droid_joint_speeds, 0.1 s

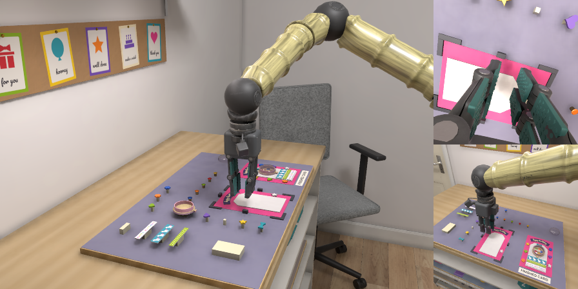R joints 120 18 64 105 115 69 -14, 661 81 75, -1 0 -100, 100 -1 -1, 25. Torso joints 540. Camera 395 978 498, 33 -89 -31, -94 -35 -1

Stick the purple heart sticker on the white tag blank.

[-0.13, -0.36, 0.07, -0.46, 0.07, 0.07, -0.07, 0.78, 0.000]
